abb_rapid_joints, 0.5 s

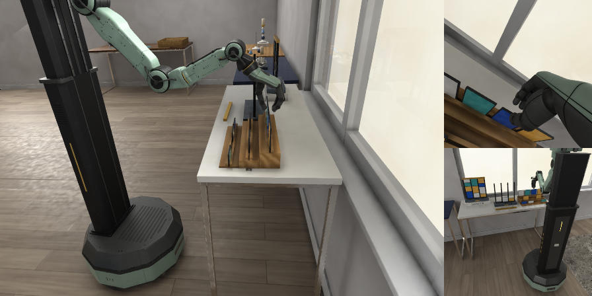R joints 2 34 82 4 -77 -5, 792 12 1000, 4 0 -100, 100 7 4, 20, tips 19 36 149, 27 76 150, 6 76 150, -16 76 145. Torso joints 710. Base. Camera 876 -1089 1381, -23 86 -46, 97 23 -5
MoveAbsJ [1.7,34.2,81.8,3.7,-77.2,-5.2], vmax, fine, tool0;
g_MoveTo 20.1;
Set_thumb [19.1,36.3,148.8];
Set_index [27.3,75.6,150.1];
Set_middle [5.6,75.5,149.7];
Set_ring [-16.1,76.2,145.4];
Set_torso [709.7];
Set_base [0.0,0.0,0.0];

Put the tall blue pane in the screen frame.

MoveAbsJ [1.7,33.8,80.8,3.7,-75.5,-5.3], vmax, fine, tool0;
g_MoveTo 20.5;
Set_thumb [19.1,36.4,148.8];
Set_ring [-16.0,76.1,145.4];
